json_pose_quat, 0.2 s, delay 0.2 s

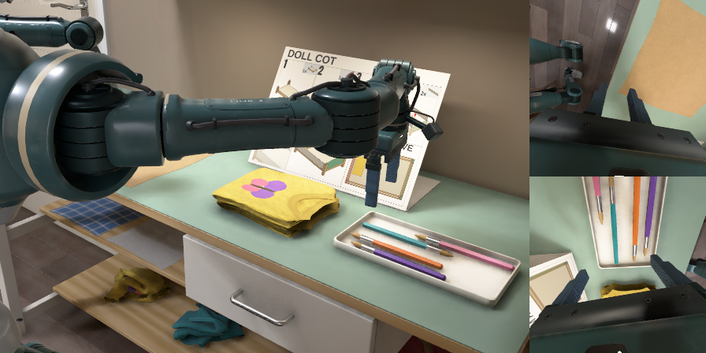R 544 -430 103, 0 0 -100, -100 -5 0, 110. L 427 186 130, 0 1 -100, 100 0 0, 36. Base. Camera -412 -742 568, 78 46 -41, 51 -86 1
{"right": {"position": [0.544, -0.430, 0.103], "rotation": [0.001, -0.724, 0.690, 0.001], "gripper": 0.110}, "left": {"position": [0.427, 0.186, 0.130], "rotation": [0.001, -0.706, -0.708, -0.003], "gripper": 0.036}, "base": [0.000, 0.000, 0.000]}

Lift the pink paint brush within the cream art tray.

{"right": {"position": [0.544, -0.430, 0.102], "rotation": [0.001, -0.723, 0.691, 0.001]}, "left": {"position": [0.427, 0.185, 0.130], "rotation": [0.000, -0.706, -0.708, -0.003]}, "base": [0.044, -0.035, -0.078]}
